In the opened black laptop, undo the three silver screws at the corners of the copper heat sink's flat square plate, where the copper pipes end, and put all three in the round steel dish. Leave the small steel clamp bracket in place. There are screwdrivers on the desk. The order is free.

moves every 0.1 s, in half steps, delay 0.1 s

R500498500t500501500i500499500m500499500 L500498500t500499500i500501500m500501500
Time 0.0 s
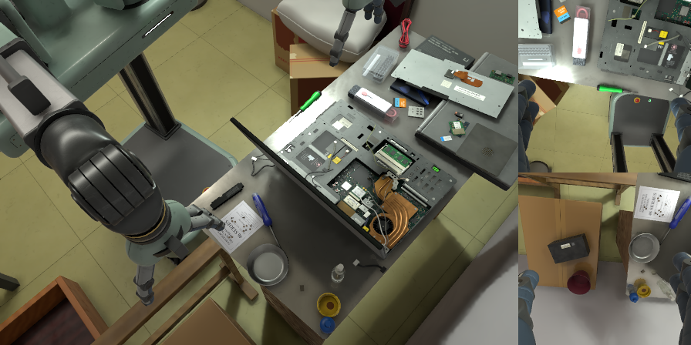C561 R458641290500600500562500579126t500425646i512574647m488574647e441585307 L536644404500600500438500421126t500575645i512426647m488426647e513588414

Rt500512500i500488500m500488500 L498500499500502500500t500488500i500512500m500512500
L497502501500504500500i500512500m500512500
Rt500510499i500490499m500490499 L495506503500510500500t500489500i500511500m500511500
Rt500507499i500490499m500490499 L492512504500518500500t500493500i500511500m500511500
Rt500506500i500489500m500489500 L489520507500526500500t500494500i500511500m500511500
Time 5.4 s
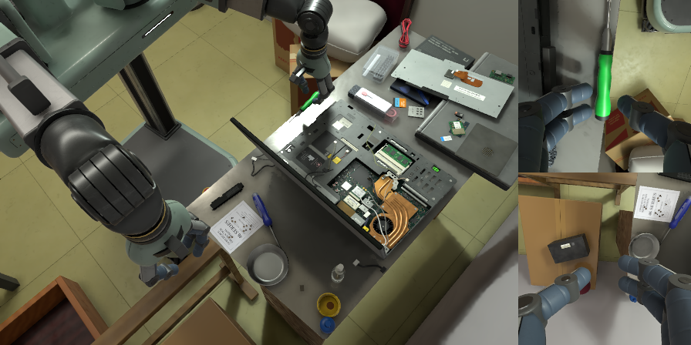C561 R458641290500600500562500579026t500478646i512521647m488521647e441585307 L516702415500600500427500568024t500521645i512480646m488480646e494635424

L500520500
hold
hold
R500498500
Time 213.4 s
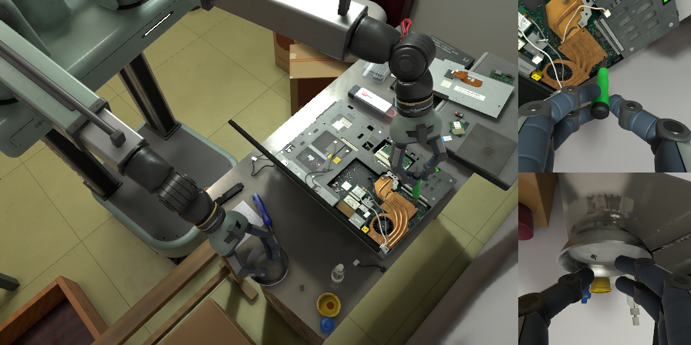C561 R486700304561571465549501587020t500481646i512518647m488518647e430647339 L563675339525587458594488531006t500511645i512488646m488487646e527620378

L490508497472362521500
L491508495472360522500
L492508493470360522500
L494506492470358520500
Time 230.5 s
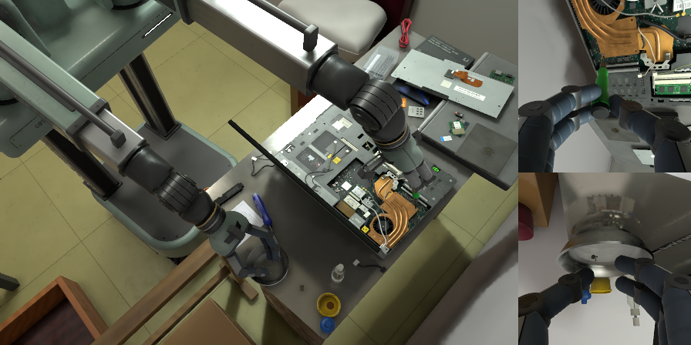C561 R486700303561571465549501587020t500481646i512518647m488518647e430647339 L561676338545589491474522594006t500511646i512488646m488486646e515620362

L506498508529640474500
L506498506529644474500t500485493i500507498m500514494
L509496505529644474500i500508498m500515494
L508496501529644474500
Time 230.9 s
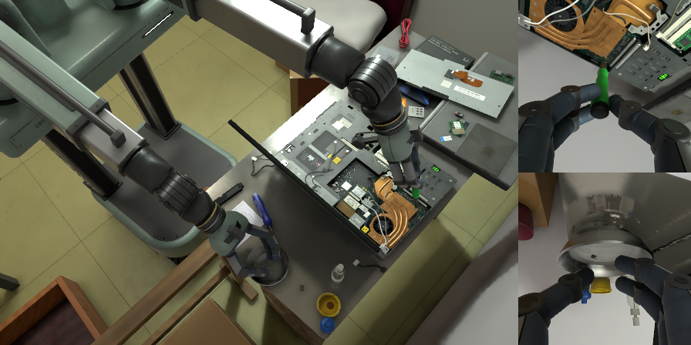C561 R486700303561571465549501587020t500481646i512518647m488518647e430647339 L562676339541586470551505586006t500511645i512488646m488486646e518621374

L509496499529644474500
L509496497531644474500t500484492i500509497
L508498496526620479500
L505500497515578486500
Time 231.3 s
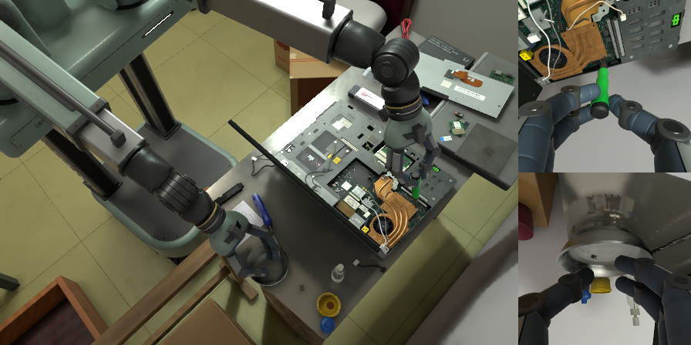C561 R486700303561571465549501587020t500481646i512518647m488518647e430647339 L563675339523588458597485521006t500511645i512488646m488486646e529620378

L501504498501512496500
L497508501487444508500
L494508500477394518500
L491508501472368522500
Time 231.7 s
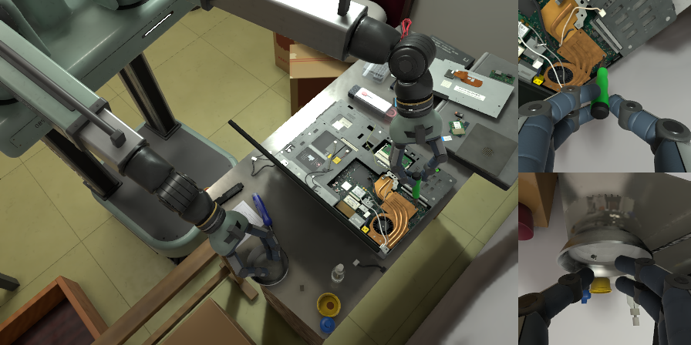C561 R486700304561571465549501587020t500481646i512518647m488518647e430647339 L563675339522588458597483517006t500511645i512488646m488486646e527620378

L492508498469358524500
L492508498467354523500
L493508496467354523500
L494506494469354524500
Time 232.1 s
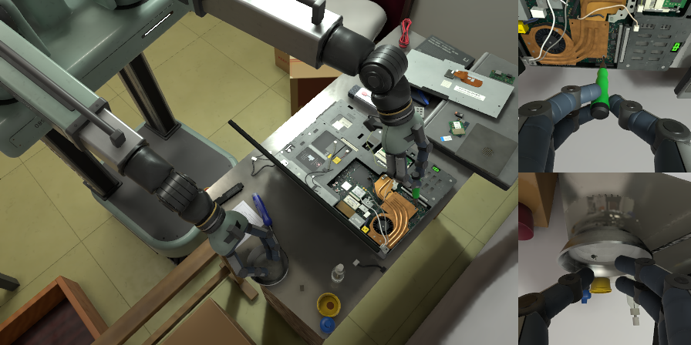C561 R486700304561571465549501587020t500481646i512518647m488518647e430647339 L562676339542586471548506587006t500511645i512489646m488486646e517621372

L494506492469354524500
L497506491469352524500
L500502494475376519500
L499498496484420512500
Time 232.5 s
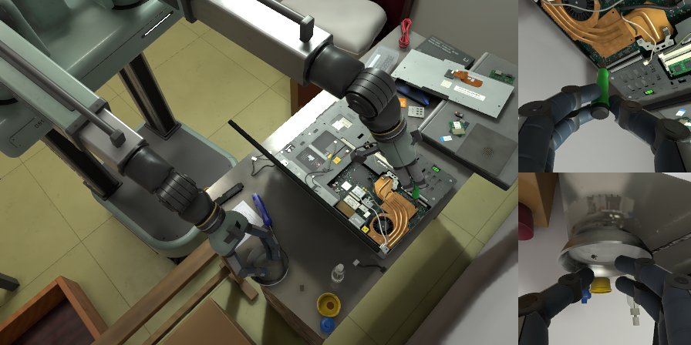C561 R486700303561571465549501587020t500481646i512518647m488518647e430647339 L561676339545589490479522595006t500511645i512489646m488486646e515620360

L502496501497486501500
L501498504512554489500
L502498507523604480500
L503498509529632476500
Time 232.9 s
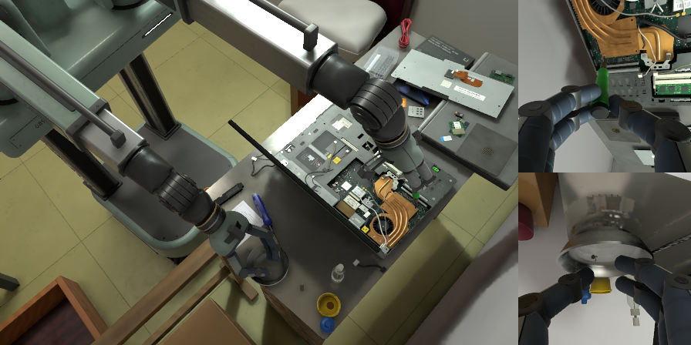C561 R486700303561571465549501587020t500481646i512518647m488518647e430647339 L561676338545589491474523594006t500511645i512488646m488486646e514620362

L506498508531640474500
L506498506531644474500
L509496505529644474500
L508496501529644474500
